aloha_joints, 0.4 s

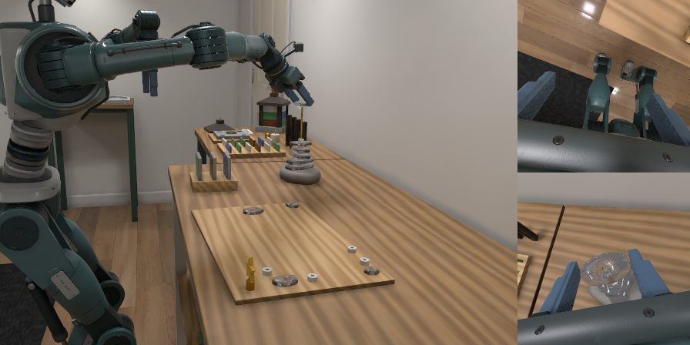R joints 100 23 -97 71 -111 55 47, 701 -99 240, 69 13 -71, 18 -98 0, 59. L joints 101 51 -74 131 -69 103 -97, 309 170 250, 0 0 -100, 0 -100 0, 110. Torso joints 413. Base. Camera 19 -1359 387, 39 89 -25, 92 -39 2
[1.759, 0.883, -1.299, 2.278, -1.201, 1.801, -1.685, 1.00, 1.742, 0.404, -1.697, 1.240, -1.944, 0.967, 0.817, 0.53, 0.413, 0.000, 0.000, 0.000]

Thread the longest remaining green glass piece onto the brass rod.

[1.758, 0.883, -1.299, 2.277, -1.202, 1.801, -1.687, 1.00, 1.724, 0.399, -1.703, 1.232, -1.959, 0.951, 0.824, 0.42, 0.413, 0.000, 0.000, 0.000]
